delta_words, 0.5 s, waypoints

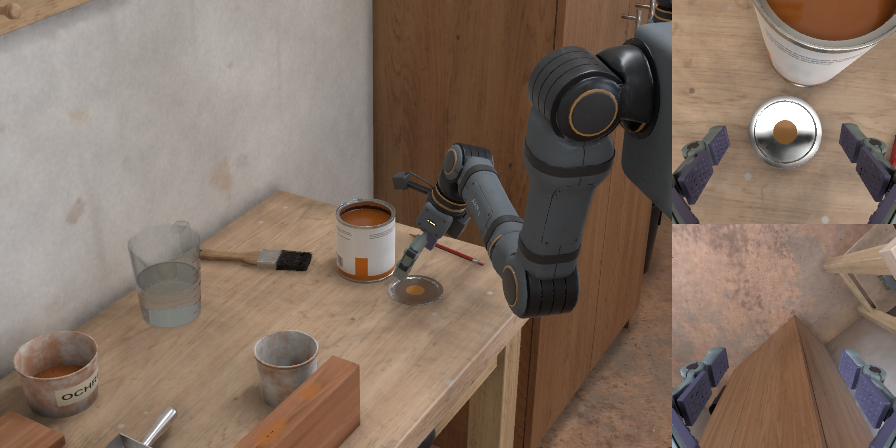R 587 801 1926, 0 100 0, -98 0 -21, 106. L 113 1002 1681, -37 91 19, 47 0 88, 106. Camera 1062, -1 48 88, 100 2 0

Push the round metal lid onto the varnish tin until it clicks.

R right 0 tipaway 0 open 1 L left 2 down 58 away 1 tipaway 0
